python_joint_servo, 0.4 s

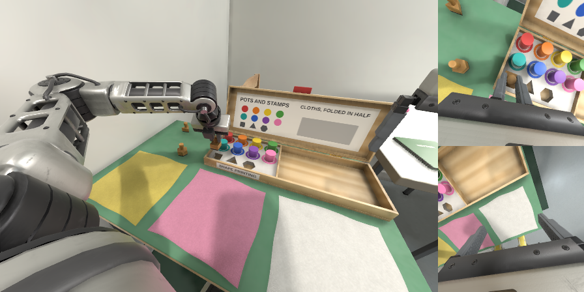R joints 124 27 -102 85 -61 97 -123, 452 -112 249, 0 0 -100, 0 -100 0, 110. L joints 105 69 -102 120 -114 81 76, 467 326 111, 46 20 -87, 39 -92 0, 19. Torso joints 233. Base. Head 36 36. Camera 111 51 402, 65 48 -59, 59 -81 0
right.servo_j([2.156, 0.472, -1.777, 1.485, -1.062, 1.688, -2.153])
right.gripper.move(0.110)
left.servo_j([1.829, 1.207, -1.781, 2.092, -1.981, 1.412, 1.318])
left.gripper.move(0.019)
torso.move(0.233)
base.move(0.000, 0.000, 0.000)
head.move(0.628, 0.629)

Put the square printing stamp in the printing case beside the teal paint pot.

right.servo_j([2.153, 0.474, -1.779, 1.491, -1.065, 1.683, -2.151])
left.servo_j([1.751, 1.192, -1.802, 2.107, -2.060, 1.367, 1.397])
left.gripper.move(0.013)
torso.move(0.235)
head.move(0.627, 0.631)
